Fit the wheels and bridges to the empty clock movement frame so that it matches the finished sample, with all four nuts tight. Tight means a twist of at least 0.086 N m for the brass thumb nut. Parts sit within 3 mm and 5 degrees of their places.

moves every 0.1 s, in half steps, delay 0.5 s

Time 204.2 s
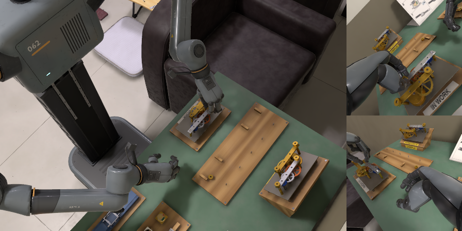C562 R476773354507574566595516472030t517523623i526570625m506570625r485571621e368708312 L515767400501600497439503579007t518464623i525442623m506440624r486457557e494680501

L501500497503424498500t498503501i500499501m500501501r500502510e484580440
L499500498502450499500t497504501i500501501m500502501
L500502500502480499500t498503501m500503501
R501500502 Li500504500m500504500
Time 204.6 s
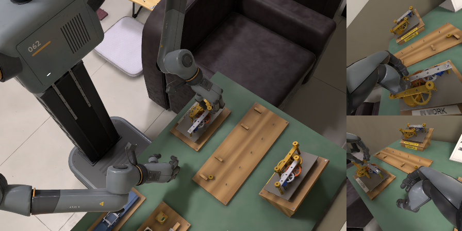C562 R476773354507574566595516472030t517523623i526570625m506570625r485571621e367708312 L515767399502600498407502537013t519468623i525439623m506438623r487458557e491694498

L500500500500498500500i500504500m500505500
L500500500500496500500i500504500m500499500
L500500500500500500500t500497500i500501500m500501500
L497500499500522500500t501485496i500506498m500506497r500500498
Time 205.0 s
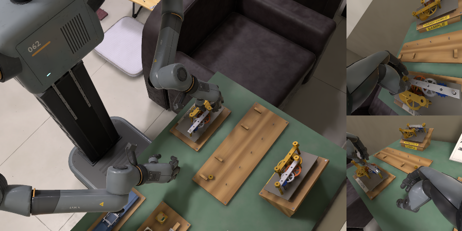C562 R476774354507574566595516472030t517523623i526570625m506570625r485571621e367708312 L515767399502600500400502494016t517471623i525438624m506439624r487460565e488709488

L497500499500546500500t503473490i499512495m500513494r500500497
L498500501500558500500t504466484i499517492m500518490
L498500501500560500500r500500497e518434543
R499500498 L499498503500560500500i499517493m500518491r500500497
